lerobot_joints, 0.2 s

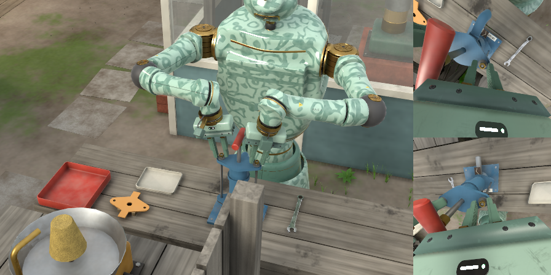R joints 105 22 -79 90 -119 110 25, 533 -36 250, -1 21 -98, 14 -97 -21, 22. L joints 105 28 -79 93 134 -111 -58, 531 77 252, -1 -21 -98, -34 92 -19, 23. Torso joints 223. Base. Camera 1803 385 1316, -75 -28 -60, -33 94 -2
{"right_j1.pos": 104.9, "right_j2.pos": 21.9, "right_j3.pos": -78.8, "right_j4.pos": 89.6, "right_j5.pos": -119.1, "right_j6.pos": 110.2, "right_j7.pos": 24.7, "right_grip.pos": 20, "left_j1.pos": 105.2, "left_j2.pos": 28.2, "left_j3.pos": -78.9, "left_j4.pos": 93.4, "left_j5.pos": 134.2, "left_j6.pos": -111.4, "left_j7.pos": -57.7, "left_grip.pos": 21, "t1.pos": 222.9, "forward.pos": 0.0, "left.pos": 0.0, "turn_left.pos": 0.0}

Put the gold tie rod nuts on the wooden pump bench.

{"right_j1.pos": 102.7, "right_j2.pos": 21.2, "right_j3.pos": -75.9, "right_j4.pos": 89.1, "right_j5.pos": -122.5, "right_j6.pos": 113.5, "right_j7.pos": 54.3, "right_grip.pos": 20, "left_j1.pos": 100.3, "left_j2.pos": 27.3, "left_j3.pos": -72.1, "left_j4.pos": 93.5, "left_j5.pos": 133.4, "left_j6.pos": -117.9, "left_j7.pos": -85.1, "left_grip.pos": 21, "t1.pos": 222.9, "forward.pos": 0.0, "left.pos": 0.0, "turn_left.pos": 0.0}
